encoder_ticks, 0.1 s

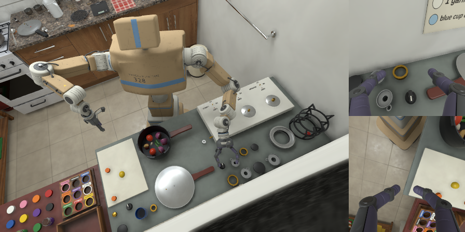R joints 128 46 -121 122 -74 19 123, 338 -312 1015, 0 0 -100, 78 62 0, 25, tips 0 -21 146, 0 20 147. L joints 11 46 -11 106 -21 -49 154, 539 438 936, 83 15 -53, 17 -98 0, 84, tips 0 50 146, 0 -50 147. Torso joints 527. Base. Camera 774 228 1970, -46 -9 -88, -2 100 -8
3502,2569,668,3433,1208,2264,3451,25,0,-21,146,0,20,147,2174,2574,1920,3249,1810,1486,3799,84,0,50,146,0,-50,147,527,0,0,2048

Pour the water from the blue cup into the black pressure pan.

3502,2568,668,3432,1208,2265,3451,25,0,-21,146,0,20,146,2173,2574,1920,3249,1810,1487,3799,84,0,50,146,0,-50,147,527,3,1,1963
